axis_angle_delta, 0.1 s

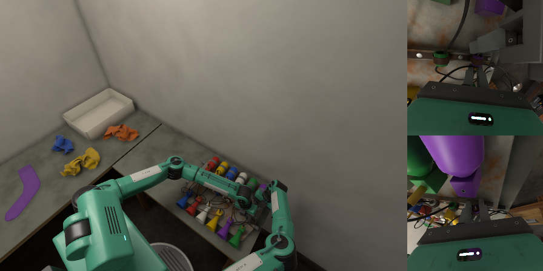R 658 -213 29, -49 22 -84, 14 -94 -33, 19. L 606 -217 31, 3 -31 -95, 14 -94 31, 10. Base. Camera 154 -285 1145, 48 44 -76, 69 -73 1

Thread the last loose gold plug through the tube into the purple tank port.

right position: 0.0 0.0 0.0; gripper: 0.0
left position: 0.2 0.0 0.0; rotation: -0.27 -0.77 0.58 0.2; gripper: 0.0
base: 0.0 0.0 0.0
